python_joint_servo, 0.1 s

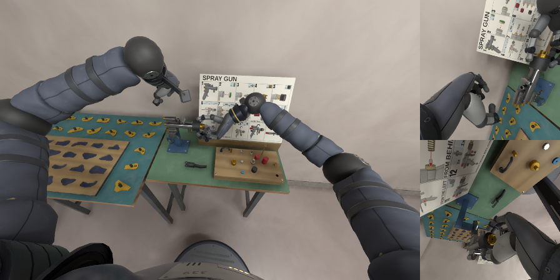R joints 66 21 -64 82 107 -68 149, 537 102 1017, -1 100 -2, -32 -2 -95, 45, tips 15 17 124, 24 76 125, 6 77 125, -9 39 64, -22 39 59. L joints 91 46 -70 117 52 -101 29, 549 227 1122, 17 49 -85, -94 33 0, 18, tips 17 -24 106, 17 -70 107, 6 -43 75, -10 -40 66, -22 -39 60. Torso joints 684. Base. Camera 130 10 1394, 67 8 -74, 12 -99 0
right.servo_j([1.150, 0.361, -1.110, 1.436, 1.874, -1.191, 2.596])
right.gripper.move(0.045)
right.move_thumb(0.015, 0.017, 0.124)
right.move_index(0.024, 0.076, 0.125)
right.move_middle(0.006, 0.077, 0.125)
right.move_ring(-0.009, 0.039, 0.064)
right.move_little(-0.022, 0.039, 0.059)
left.servo_j([1.590, 0.807, -1.221, 2.037, 0.909, -1.757, 0.513])
left.gripper.move(0.018)
left.move_thumb(0.017, -0.024, 0.106)
left.move_index(0.017, -0.070, 0.107)
left.move_middle(0.006, -0.043, 0.075)
left.move_ring(-0.010, -0.040, 0.066)
left.move_little(-0.022, -0.039, 0.060)
torso.move(0.684)
base.move(0.000, 0.000, 0.000)

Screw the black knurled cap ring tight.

right.servo_j([1.125, 0.455, -1.164, 1.676, 1.530, -0.935, 2.485])
right.gripper.move(0.043)
right.move_thumb(0.015, 0.019, 0.124)
right.move_index(0.024, 0.074, 0.125)
right.move_middle(0.006, 0.075, 0.125)
right.move_ring(-0.009, 0.039, 0.065)
right.move_little(-0.021, 0.040, 0.059)
left.servo_j([1.589, 0.807, -1.221, 2.035, 0.909, -1.756, 0.512])
left.gripper.move(0.017)
left.move_ring(-0.010, -0.040, 0.067)
left.move_little(-0.021, -0.039, 0.060)
